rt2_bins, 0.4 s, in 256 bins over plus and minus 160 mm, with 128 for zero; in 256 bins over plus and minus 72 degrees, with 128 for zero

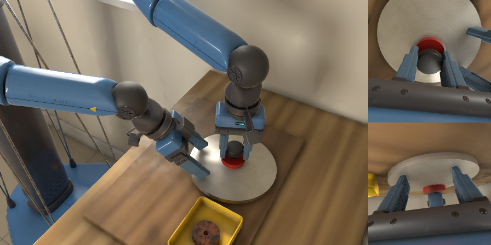R 521 26 43, 57 32 -76, -48 88 0, 75. L 585 62 67, 0 0 -100, -92 -39 0, 40. Base. Camera 726 -429 627, -35 64 -69, 88 48 0

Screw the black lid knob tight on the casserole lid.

0 128 128 128 128 128 128 51 128 127 128 128 128 42 177 128 128 128
